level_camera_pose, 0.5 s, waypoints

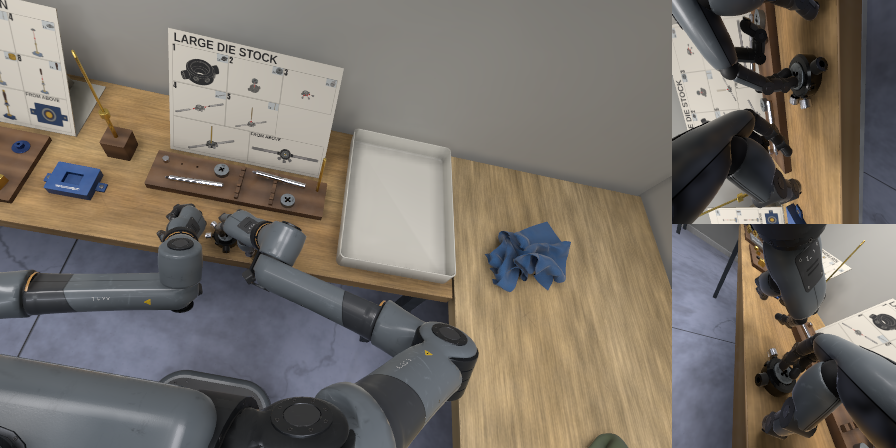R -91 846 383, -9 99 11, -77 -14 62, 61, tips 17 8 124, 27 87 125, 6 84 124, -13 40 67. L -237 813 394, -70 64 31, -51 -15 -85, 19, tips 17 -21 124, 25 -69 125, 6 -44 75, -13 -40 66. Base. Camera 882, 16 87 47, 98 -18 0
R477711346491599511423486562061t500500500i500500500m500500500r500500500 L441703348430564531449485415019t500500500i500500500m500500500r500500500 B500500500

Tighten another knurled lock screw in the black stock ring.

R478714345494599509423489563059i499495499m500503502 L442706350459591488485480403008t500494499i500505499m500500499r500499499
